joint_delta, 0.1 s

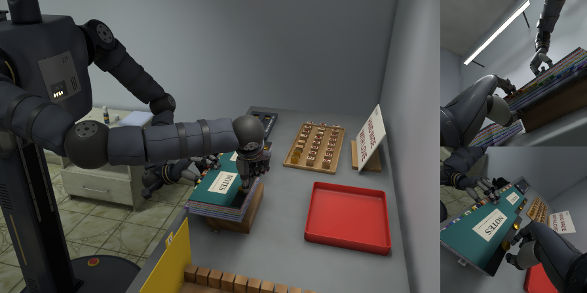R joints 74 9 -71 46 102 -74 -69, 632 0 899, 2 1 -100, -13 99 1, 10, tips 15 28 124, 15 64 125, 7 44 75, -10 40 66, -21 39 60. L joints 28 32 -90 93 -88 -90 119, 502 113 848, 98 2 -18, -18 -1 -98, 35, tips 15 -21 124, 24 -71 125, 7 -71 125, -11 -43 55, -22 -42 51. Torso joints 684. Base. Camera 846 -816 1433, -29 84 -45, 95 32 -2

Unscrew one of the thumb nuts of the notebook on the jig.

R502508501520496504523506t500497500i500505500m500500500r500500500l500500500 L500503500506504502496485t505453479i498520494m499517494r501500499l500500500 B500500500
